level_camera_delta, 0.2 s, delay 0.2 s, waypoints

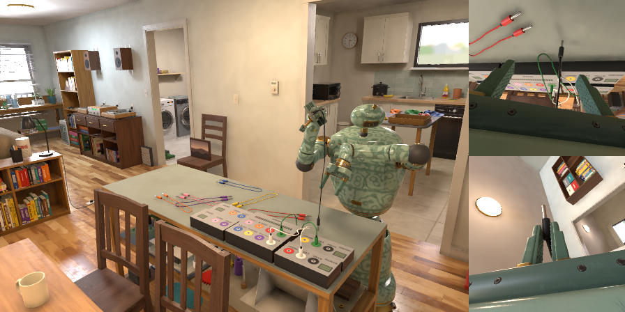R 320 204 1287, -27 -22 -94, 52 79 -33, 13. L 430 589 1399, -50 82 -28, 45 -3 -89, 92. Base. Camera 758, -1 28 96, 100 3 0

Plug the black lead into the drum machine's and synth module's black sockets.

R500499500500500501487 L500515485483526495450 B500500500
